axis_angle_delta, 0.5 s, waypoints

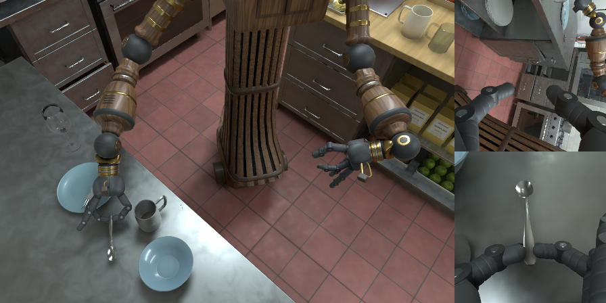R 614 -655 50, 73 -16 -67, -5 -98 19, 6, tips 0 -13 128, 23 84 143, 0 10 130, -23 77 145. L 599 3 154, -29 -84 -47, -26 -40 88, 36, tips 0 28 145, 23 -103 129, 0 -26 146, -23 -102 129. Camera 1099 -411 1041, -55 13 -82, 22 98 1

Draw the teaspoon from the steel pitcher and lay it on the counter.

right position: 0.1 0.0 -0.8; rotation: -0.15 -0.61 0.77 0.4; gripper: 0.0; thumb: 0.0 0.6 -0.3; index: 0.0 0.5 -0.3; middle: 0.0 -1.1 -0.7; ring: 0.0 0.0 0.0
left position: 0.0 0.0 0.0; gripper: 3.6; thumb: 0.0 0.0 0.0; index: 0.0 0.0 0.0; middle: 0.0 -0.1 0.0; ring: 0.0 0.0 0.0
